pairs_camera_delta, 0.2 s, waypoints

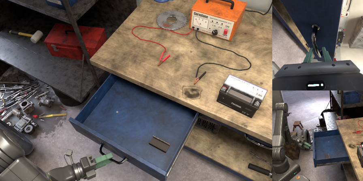R -113 287 1005, 87 -26 41, 15 -66 -73, 31. Camera 1026, -10 -56 -82

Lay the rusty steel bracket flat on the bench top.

position x=-19 y=+6 z=-11 rotation rx=-3.5 ry=-2.1 rz=+1.2
